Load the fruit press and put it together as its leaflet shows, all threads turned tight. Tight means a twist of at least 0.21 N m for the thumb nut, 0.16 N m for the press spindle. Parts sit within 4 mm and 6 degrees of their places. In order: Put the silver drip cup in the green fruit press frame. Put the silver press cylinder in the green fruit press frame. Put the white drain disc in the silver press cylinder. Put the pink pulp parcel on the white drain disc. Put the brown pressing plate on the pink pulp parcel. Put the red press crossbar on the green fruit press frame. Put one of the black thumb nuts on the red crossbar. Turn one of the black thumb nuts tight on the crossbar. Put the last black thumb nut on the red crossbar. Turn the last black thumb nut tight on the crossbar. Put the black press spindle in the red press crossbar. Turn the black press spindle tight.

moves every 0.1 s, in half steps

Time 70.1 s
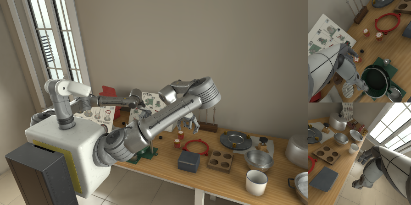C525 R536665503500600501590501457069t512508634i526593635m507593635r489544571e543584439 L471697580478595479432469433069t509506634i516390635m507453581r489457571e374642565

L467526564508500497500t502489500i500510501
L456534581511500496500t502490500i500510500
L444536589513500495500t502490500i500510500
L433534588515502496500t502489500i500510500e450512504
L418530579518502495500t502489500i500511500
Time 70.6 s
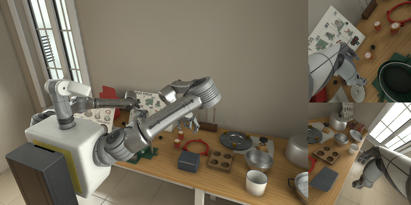C525 R536665503500600501590501457069t512508634i526593635m507593635r489544571e543584439 L459706600480597487431477432044t512489634i516406636m507453581r489457571e365646566

L405524569518500495500t502490500i500511500
L394518550516500494500t502491500i500511500
L387512536515502496500t501492500i500511500
L383516521515502496500t501493500i500505500
L389530513515500496500t501495500i500506500e397514480
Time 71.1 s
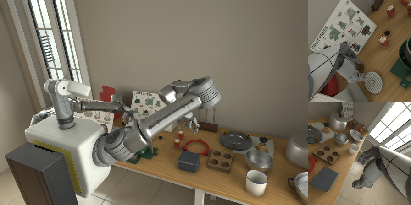C525 R536665503500600501590501457069t512508634i526593635m507593635r489544571e543584439 L433711613484599502429490430022t514476634i516422636m507453580r489457571e339649565

L419558505513500495500t500499500i500504500
L452580500513502495500t500502500i500502500
L481578498511502496500t500496499i500506499m500500499r500500499
L495562498t500499500i500502500m500500499r500500501
L499532497503500499500i500503499r500500501
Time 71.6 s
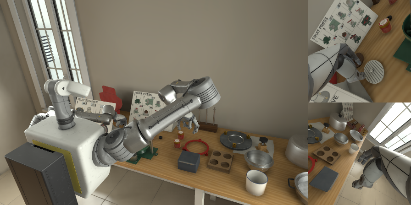C525 R536665503500600500590501457069t512508634i526593635m507593635r489544571e543584439 L421727615487599512429499430016t515472634i517428635m507453580r489457571e328659559

L500510496503500499500t500494499i500507498m500500499r500500499
L499498497t500499500i499499500m500500501r500500499
Lr499500500
Lr500500501
hold
